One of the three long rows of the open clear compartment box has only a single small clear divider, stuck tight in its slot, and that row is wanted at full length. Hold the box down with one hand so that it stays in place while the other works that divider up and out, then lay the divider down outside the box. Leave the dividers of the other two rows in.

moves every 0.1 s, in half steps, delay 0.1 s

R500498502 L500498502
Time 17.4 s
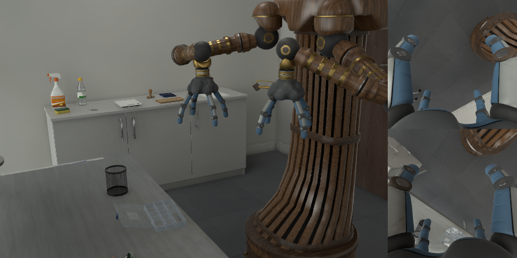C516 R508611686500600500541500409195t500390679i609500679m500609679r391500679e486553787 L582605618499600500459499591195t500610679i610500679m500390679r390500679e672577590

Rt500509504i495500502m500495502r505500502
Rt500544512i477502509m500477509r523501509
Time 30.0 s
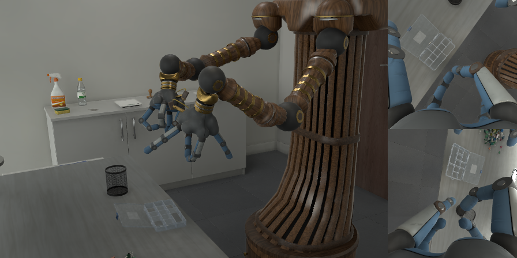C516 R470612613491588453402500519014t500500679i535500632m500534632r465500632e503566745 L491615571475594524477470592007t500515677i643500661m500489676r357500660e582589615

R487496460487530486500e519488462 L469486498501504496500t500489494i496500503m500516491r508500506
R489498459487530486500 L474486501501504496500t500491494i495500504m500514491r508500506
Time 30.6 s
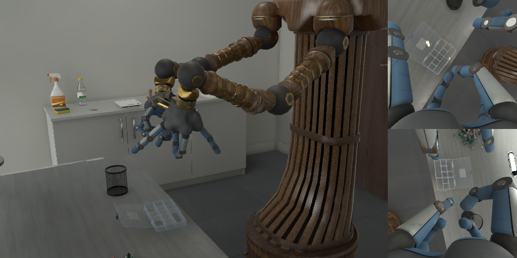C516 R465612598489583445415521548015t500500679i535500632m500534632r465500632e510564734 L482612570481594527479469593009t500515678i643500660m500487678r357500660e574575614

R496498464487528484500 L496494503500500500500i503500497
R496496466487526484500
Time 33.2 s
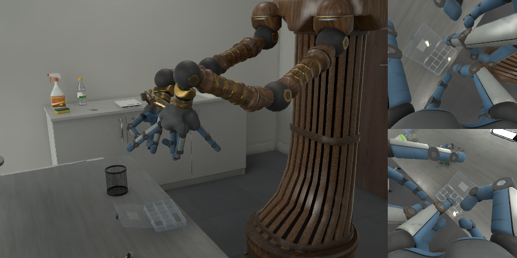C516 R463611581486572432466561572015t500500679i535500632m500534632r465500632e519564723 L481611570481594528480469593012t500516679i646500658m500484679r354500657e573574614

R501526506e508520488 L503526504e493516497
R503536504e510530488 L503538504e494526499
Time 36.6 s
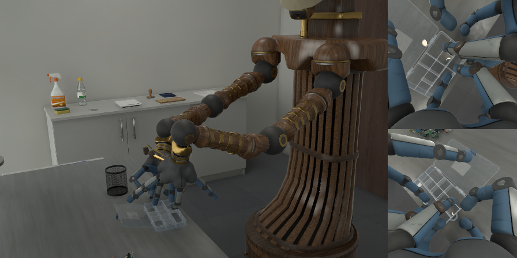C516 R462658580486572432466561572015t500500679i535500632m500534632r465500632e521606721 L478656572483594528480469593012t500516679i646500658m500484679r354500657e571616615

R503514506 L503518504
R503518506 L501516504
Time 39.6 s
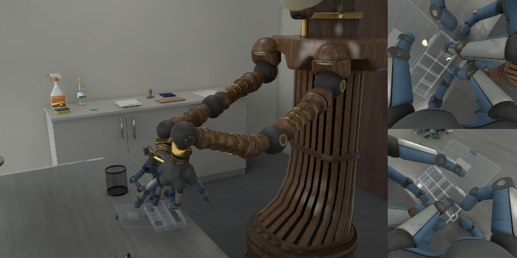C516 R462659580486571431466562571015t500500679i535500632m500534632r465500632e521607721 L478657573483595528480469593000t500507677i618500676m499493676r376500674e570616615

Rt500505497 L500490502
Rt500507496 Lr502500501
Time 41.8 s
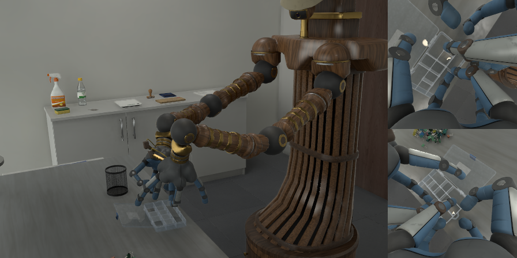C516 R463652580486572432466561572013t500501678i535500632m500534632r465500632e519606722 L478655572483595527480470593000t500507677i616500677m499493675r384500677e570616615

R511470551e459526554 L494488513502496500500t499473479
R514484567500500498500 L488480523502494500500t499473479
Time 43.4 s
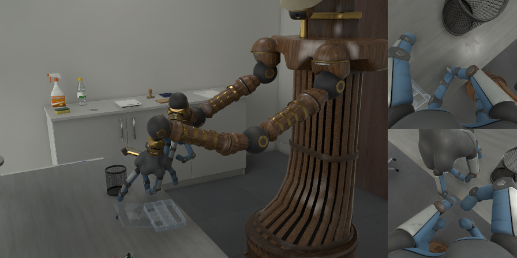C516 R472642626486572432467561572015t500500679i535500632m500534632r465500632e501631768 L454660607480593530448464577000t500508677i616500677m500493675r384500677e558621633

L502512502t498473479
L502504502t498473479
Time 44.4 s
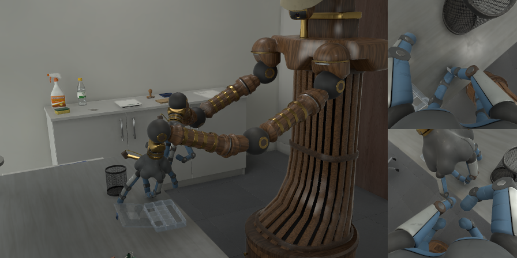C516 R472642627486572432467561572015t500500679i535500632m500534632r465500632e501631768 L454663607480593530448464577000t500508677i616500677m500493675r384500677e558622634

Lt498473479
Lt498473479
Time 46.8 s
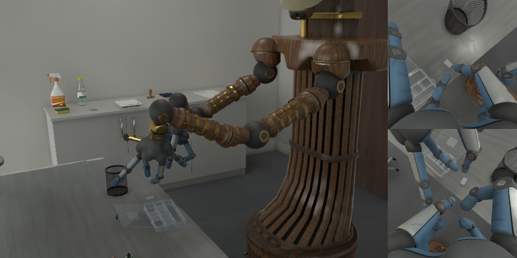C516 R472642626486572432467561572015t500500679i535500632m500534632r465500632e501631768 L457645603480593530448464577018t500518678i643500660m500481679r355500659e557615630

hold
hold
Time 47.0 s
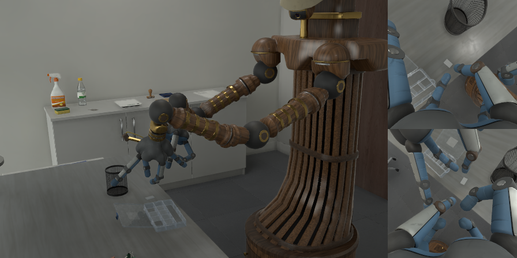C516 R472642626486572432467561572015t500500679i535500632m500534632r465500632e501631768 L457645603480593530448464577018t500518678i645500659m500481679r355500659e557615630

hold
hold
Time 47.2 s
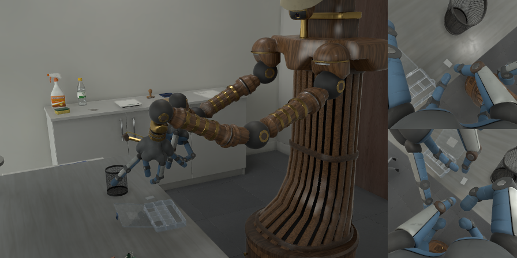C516 R472642626486572432467561572015t500500679i535500632m500534632r465500632e501631768 L457645603480593530448464577018t500518678i645500658m500481679r355500659e557615630

hold
hold
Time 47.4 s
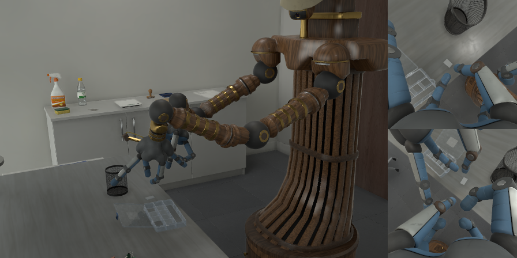C516 R472642626486572432467561572015t500500679i535500632m500534632r465500632e501631768 L457645603480593530448464577018t500518678i646500658m500481679r355500659e557615630

hold
hold
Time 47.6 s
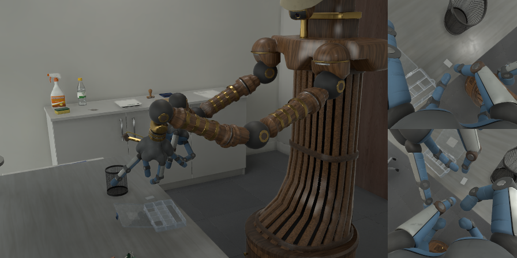C516 R472642626486572432467561572015t500500679i535500632m500534632r465500632e501631768 L457645603480593530448464577018t500518678i646500658m500481679r355500659e557615630

hold
hold
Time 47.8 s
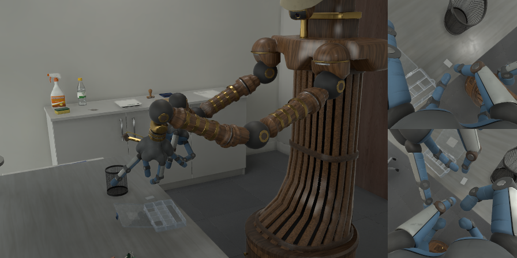C516 R472642626486572432467561572015t500500679i535500632m500534632r465500632e501631768 L457645603480593530448464577018t500518678i646500658m500481679r355500659e557615630

done
